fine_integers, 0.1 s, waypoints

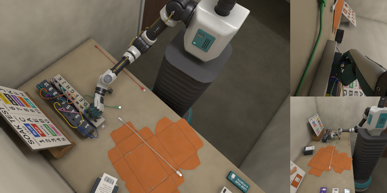R 579 -317 877, 86 -28 -42, 38 91 18, 0, tips 16 40 107, 20 54 108, 6 44 64, -10 42 57, -22 41 51. Base. Camera 773 62 2041, -39 -15 -91, -56 82 11
57918,-31726,87656,5055,19403,-688,0,1620,3994,10658,1960,5388,10803,645,4430,6378,-1008,4243,5687,-2192,4132,5141,0,0,0

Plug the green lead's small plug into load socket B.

57639,-31674,87256,5060,19398,-676,0,1876,4879,10132,2079,4280,10271,643,4431,6366,-1016,4255,5674,-2151,4129,5181,15,-44,0
